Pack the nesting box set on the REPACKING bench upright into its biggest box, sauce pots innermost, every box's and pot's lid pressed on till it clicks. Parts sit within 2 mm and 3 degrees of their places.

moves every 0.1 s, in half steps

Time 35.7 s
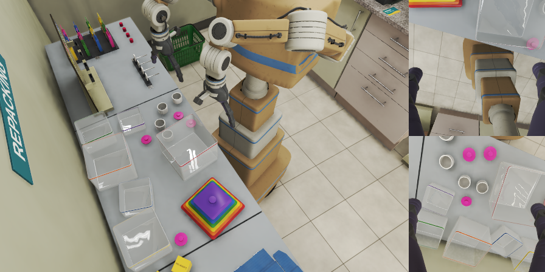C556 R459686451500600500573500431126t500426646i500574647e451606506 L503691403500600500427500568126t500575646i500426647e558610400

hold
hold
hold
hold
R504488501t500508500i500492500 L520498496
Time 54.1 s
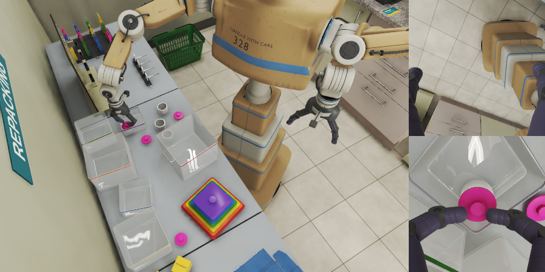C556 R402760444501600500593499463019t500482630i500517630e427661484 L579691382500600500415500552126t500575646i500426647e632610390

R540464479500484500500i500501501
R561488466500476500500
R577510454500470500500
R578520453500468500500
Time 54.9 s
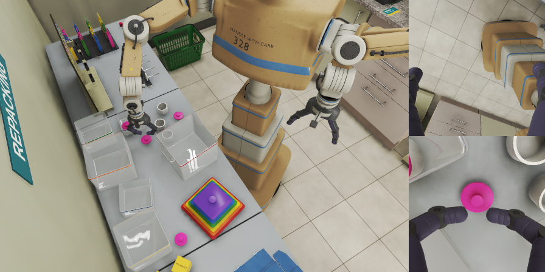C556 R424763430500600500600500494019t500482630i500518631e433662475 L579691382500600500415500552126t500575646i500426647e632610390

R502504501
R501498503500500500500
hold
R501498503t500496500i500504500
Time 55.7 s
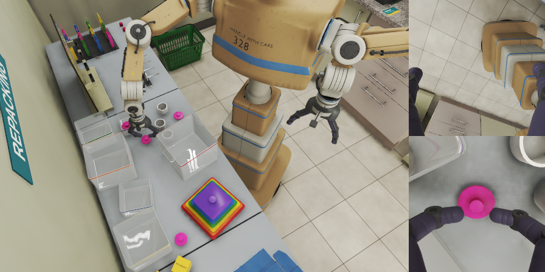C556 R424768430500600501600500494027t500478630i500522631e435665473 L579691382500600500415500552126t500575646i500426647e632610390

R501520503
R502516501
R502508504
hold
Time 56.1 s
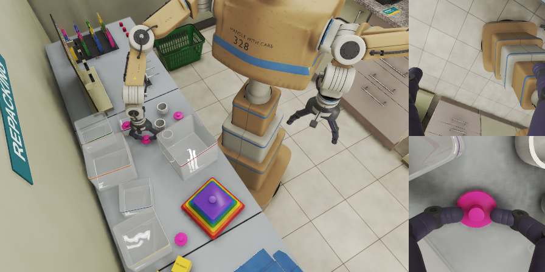C556 R424772430500600501600500494027t500478630i500522631e436668472 L579691382500600500415500552126t500575646i500426647e632610390

hold
Rt500507500i500495500
hold
Ri500495500
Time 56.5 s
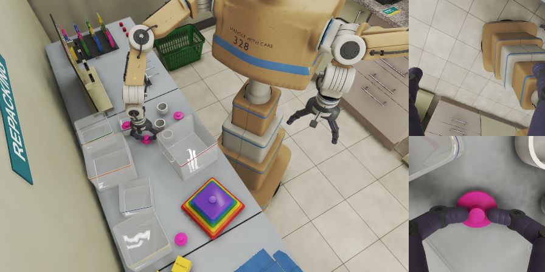C556 R424772430500600501600500494017t500484630i500518631e436668472 L579691382500600500415500552126t500575646i500426647e632610390

Ri500495500
Rt500501500i500495500
Rt500497500i500499499
Rt500500498i500496497
Rt500504497i500492495
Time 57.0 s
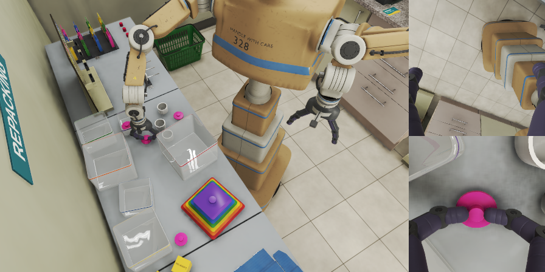C556 R424772430500600501600500494015t500483630i500515630e436668472 L579691382500600500415500552126t500575646i500426647e632610390

Rt500507496i500490494
Ri500491496
R501488503t500507497i500490496
R501474503
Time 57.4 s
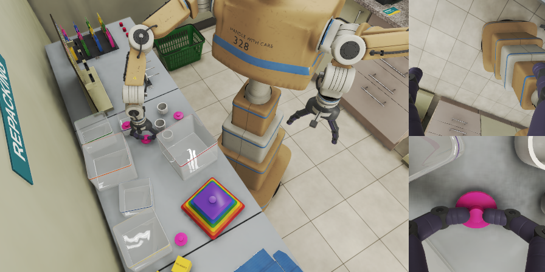C556 R424771430500600501600500494012t500485629i500514630e436668472 L579691382500600500415500552126t500575646i500426647e632610390

R509458512500504500500t500507497i500489495e486464513
R523444529500514500500t500508497
R536446546500524500500
R547462559500530500500
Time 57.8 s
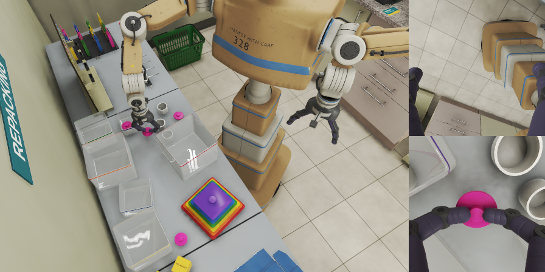C556 R429761435500600500599500484012t500485630i500514631e429659480 L579691382500600500415500552126t500575646i500426647e632609390

R549474560500532500500
R548478557501530498500
R539492545501524498500
R522510526501514498500
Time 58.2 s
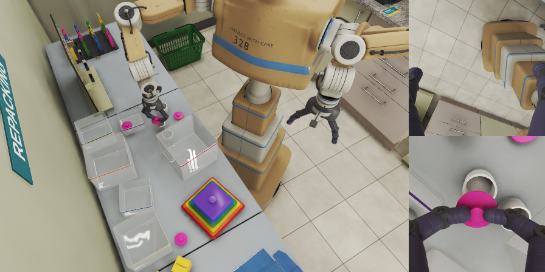C556 R438757447500600500593500463012t500485630i500514631e424658490 L579691382500600500415500552126t500575646i500426647e632609390

R511516513501506498500
R503508506
hold
hold
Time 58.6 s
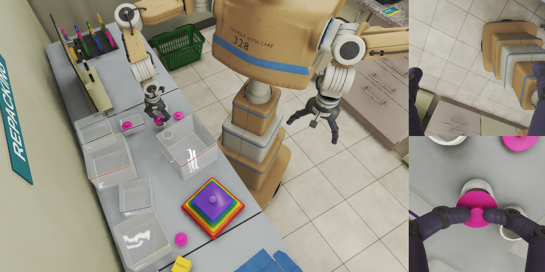C556 R439759448500600500592500461012t500485630i500514631e424660491 L579691382500600500415500552126t500575646i500426647e632609390

hold
R503512499
R501526498
R500526500499500502500
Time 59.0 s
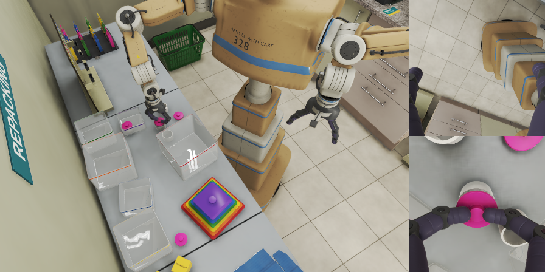C556 R439763448500600500592500461012t500485630i500514631e425662490 L579691382500600500415500552126t500575646i500426647e632609390

R502518501
R503516502
R503520502
R501524503
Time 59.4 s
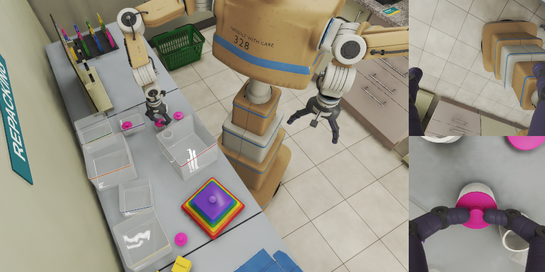C556 R439765448499600500592500461013t500485628i500514628e425663489 L580691382500600500415500552126t500575646i500426647e632609389

R501528503
hold
hold
R501514503
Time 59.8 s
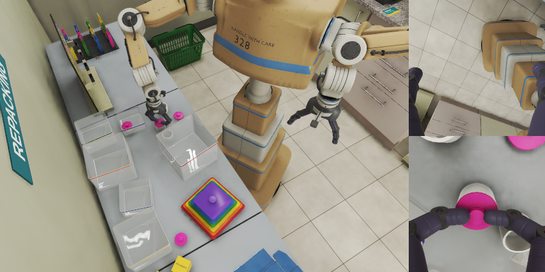C556 R439766448499600500592500461013t500485627i500514627e426664489 L580691382500600500415500552126t500575646i500426647e632609389

R501502503e502496492
R501488503
R501470503t500507498i500487496
R497444505i500487493
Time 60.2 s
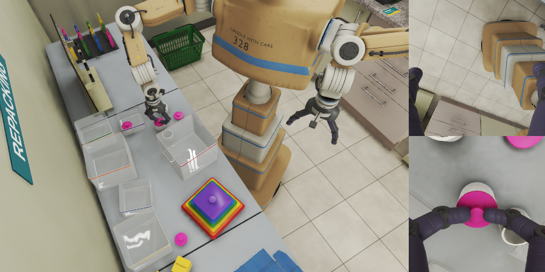C556 R439761448500600500592500461012t500485630i500514631e425661489 L579691382500600500415500552126t500575646i500426647e632610390

R491426508
R469424510
R442432513
R421458517
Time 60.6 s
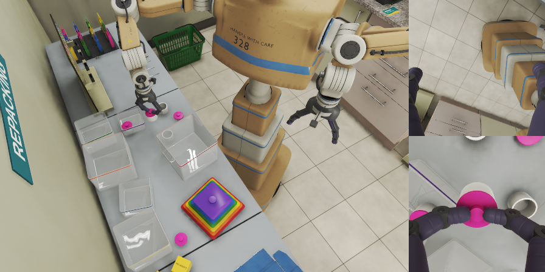C556 R429747450500600499592500461012t500485630i500514631e422652496 L579691382500600500415500552126t500575646i500426647e632609390

R411484518
R407498521500498500500
R406502520e498496503
R413504519
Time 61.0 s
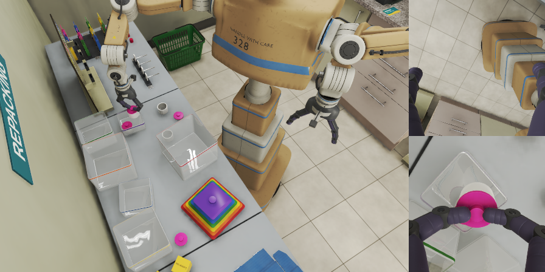C556 R409747454501600500592499462012t500485630i500514631e421651501 L579691382500600500415500552126t500575646i500426647e632610390

R424502516
R444502514
R463500509
R484498504
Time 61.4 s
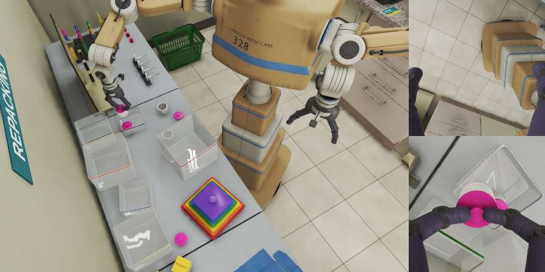C556 R397748456501600500592499462012t500485630i500514631e422652499 L579691382500600500415500552126t500575646i500426647e632610390

R499496502499498502500
hold
R502496501501500503500
hold
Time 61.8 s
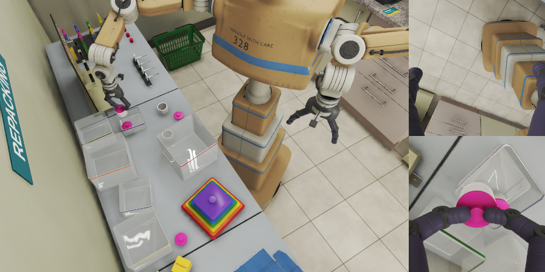C556 R397748456499600500593500462012t500485630i500514631e422652499 L579691382500600500415500552126t500575646i500426647e632610390

hold
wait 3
R504496500
hold
hold
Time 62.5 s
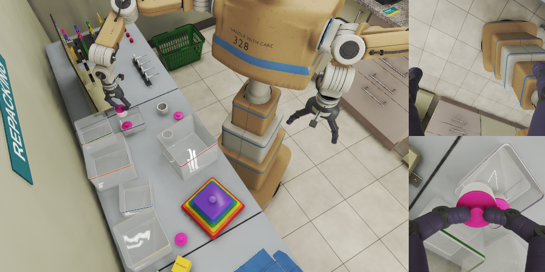C556 R397747456499600500593501462012t500485630i500514631e422652499 L579691382500600500415500552126t500575646i500426647e632610390

hold
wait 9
R504510500
R505522499
R504524500
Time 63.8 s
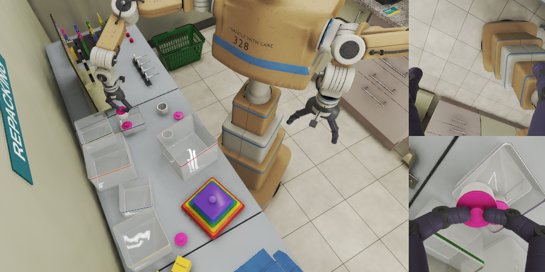C556 R397751456499600500593500462012t500485630i500514631e422654498 L579691382500600500415500552126t500575646i500426647e632610390

R501518503
R501522503
R501528503
R502532501
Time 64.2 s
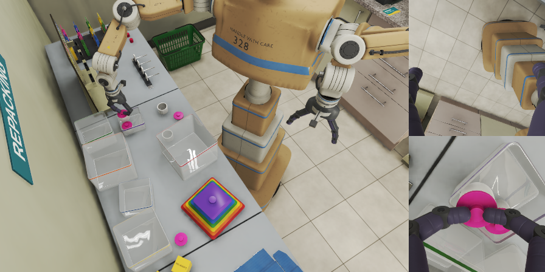C556 R397757456499600500593500462012t500485630i500514631e422658496 L579691382500600500415500552126t500575646i500426647e632610390

R502532501
R502524501
R502516501500500500500
hold
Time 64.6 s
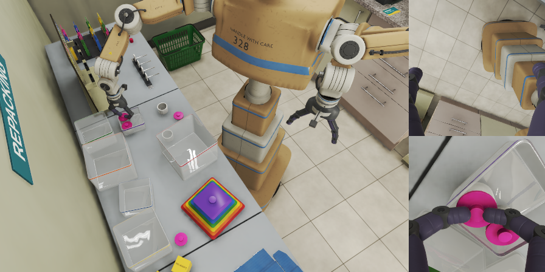C556 R397763456500600500593500462012t500485630i500514631e423662494 L579691382500600500415500552126t500575646i500426647e632610390

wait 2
Rt500505497i500490494
Rt500502499i500496498
Rt500499500i500501500
Rt500497500i500503500
